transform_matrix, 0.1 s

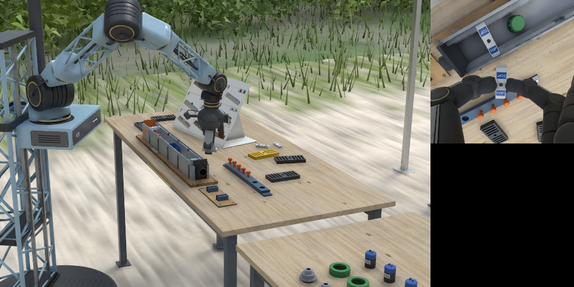R 632 121 104, -6 13 -99, -2 99 13, 11, tips 0 -20 157, 30 121 160, 0 14 160, -30 122 160. Base. Camera 1033 -2410 925, -14 94 -30, 99 15 0
matrix: -0.998 -0.024 -0.057 0.632 -0.031 0.991 0.132 0.121 0.054 0.134 -0.990 0.104; gripper: 0.011; thumb: 0.000 -0.020 0.157; index: 0.030 0.121 0.160; middle: 0.000 0.014 0.160; ring: -0.030 0.122 0.160
base: 0.000 0.000 0.000

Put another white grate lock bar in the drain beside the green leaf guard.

matrix: -0.966 -0.234 -0.110 0.580 -0.248 0.958 0.146 0.162 0.071 0.168 -0.983 0.111; gripper: 0.000; thumb: 0.000 -0.017 0.156; index: 0.030 0.125 0.156; middle: 0.000 0.008 0.156; ring: -0.030 0.125 0.157
